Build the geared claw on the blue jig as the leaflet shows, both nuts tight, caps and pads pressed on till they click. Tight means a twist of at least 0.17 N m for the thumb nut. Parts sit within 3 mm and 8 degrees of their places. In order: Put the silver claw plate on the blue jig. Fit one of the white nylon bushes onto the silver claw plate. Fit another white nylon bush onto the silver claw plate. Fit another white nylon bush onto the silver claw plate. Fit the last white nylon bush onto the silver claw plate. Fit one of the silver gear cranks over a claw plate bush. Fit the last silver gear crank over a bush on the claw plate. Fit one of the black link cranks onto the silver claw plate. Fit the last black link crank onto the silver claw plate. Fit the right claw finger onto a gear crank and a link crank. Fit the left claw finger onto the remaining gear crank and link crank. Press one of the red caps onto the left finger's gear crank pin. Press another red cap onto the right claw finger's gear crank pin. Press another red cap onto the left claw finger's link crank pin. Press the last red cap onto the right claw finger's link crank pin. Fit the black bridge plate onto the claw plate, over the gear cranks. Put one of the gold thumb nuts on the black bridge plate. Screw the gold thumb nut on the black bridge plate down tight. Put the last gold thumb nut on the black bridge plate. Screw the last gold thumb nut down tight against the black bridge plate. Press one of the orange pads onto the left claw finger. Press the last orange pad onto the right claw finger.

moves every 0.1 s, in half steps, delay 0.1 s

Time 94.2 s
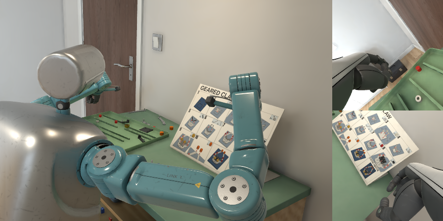C517 R559594464500600500555500584008t518530607i518563608m506543574e536587384 L414627643488598516559521422000t533422594i529390621m506460564e376609578

E568497
E600495
E626493
E643492
E648492
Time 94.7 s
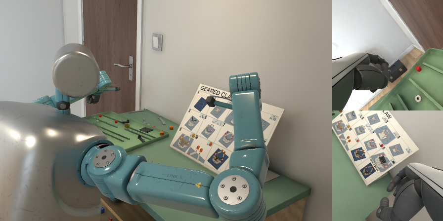C517 R559594464500600500555500584008t518530607i518563608m506543574e536587384 L414627643488598517559521422000t533422594i529390621m506460564e376609578

E642493
E625494
E597495
E562496
hold
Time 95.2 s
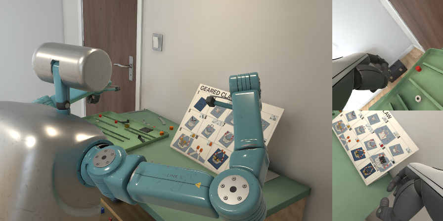C517 R559594464500600500555500584008t518530607i518563608m506543574e536587384 L414627643488598517559521422000t533422594i529390621m506460564e376609578

hold
hold
hold
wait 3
Lt500503505i499500501
Lt498521520i495501501m500499502
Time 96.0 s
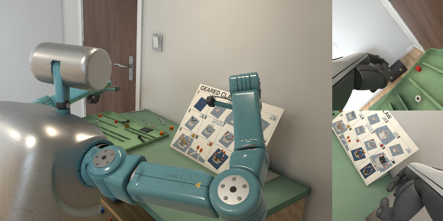C517 R559594464500600500555500584008t518530607i518563608m506543574e536587384 L414627643488598516559521422000t533422594i529390621m506460564e376609578

Lt492549531i490503502m500499505
Lt488574525i489504502m501497508
Lt486565511i492503501m501498507
Lt489545499m500498505
Lt493523496m500499503
